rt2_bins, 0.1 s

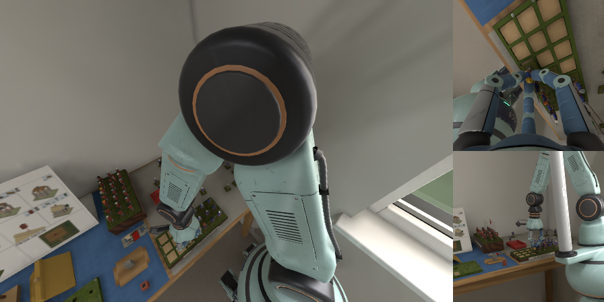R 247 160 74, -1 8 -100, 52 -85 -7, 7, tips 0 -11 146, 11 6 146, -8 5 146. Base. Head -41 46. Camera 34 157 698, 53 -46 -72, -65 -76 0

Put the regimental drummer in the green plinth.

0 128 128 126 126 128 127 255 128 128 128 128 128 128 128 128 128 128 128 128 128 128
